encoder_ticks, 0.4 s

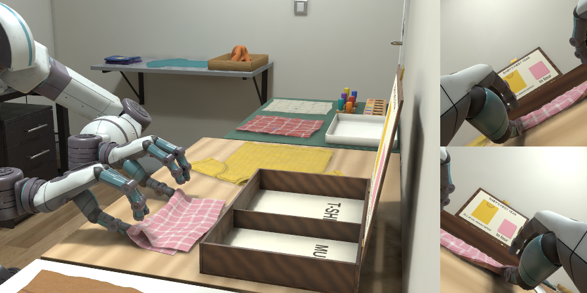R joints 82 56 -84 142 -41 -81 90, 632 -114 44, 81 5 -58, 58 4 81, 26, tips 21 35 153, 30 81 154, 6 81 154. L joints 70 52 -71 141 -41 -73 84, 634 91 42, 81 -9 -58, -57 7 -82, 25, tips 21 -35 153, 30 -80 154, 6 -81 154. Torso joints 280. Base. Camera 1055 -945 438, -28 92 -27, 96 29 0
2978,2684,1097,3660,1584,1131,3074,26,21,35,153,30,81,154,6,81,154,2848,2645,1239,3649,1576,1213,2998,25,21,-35,153,30,-80,154,6,-81,154,280,0,0,2048

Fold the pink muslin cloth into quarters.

2974,2691,1101,3684,1586,1119,3060,30,21,33,153,30,83,154,6,83,154,2845,2652,1245,3680,1588,1199,2979,30,21,-33,153,30,-83,154,6,-83,154,280,0,0,2048
